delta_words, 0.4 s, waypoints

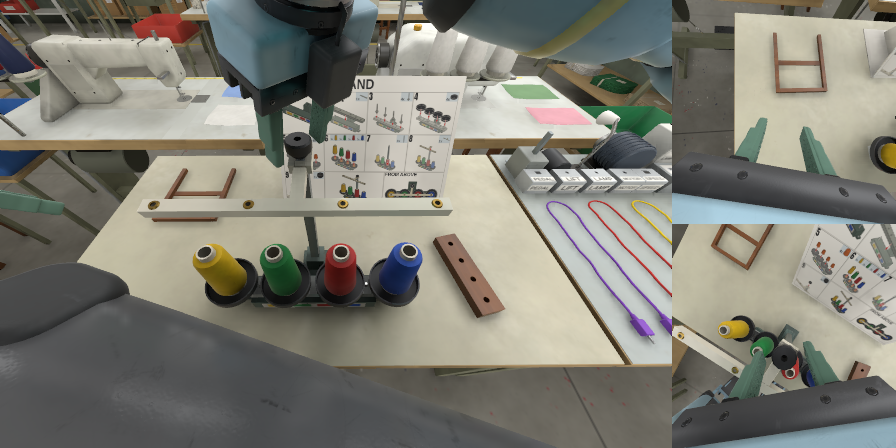R -44 146 227, -19 96 20, 70 -1 71, 52. L -474 265 238, 12 87 48, 97 0 -25, 46. Base. Head 17 53. Camera 1220, 0 80 60, 100 0 0

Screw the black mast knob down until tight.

R left 1 up 15 tipnear 1 ccw 7 tipright 1 B500500500
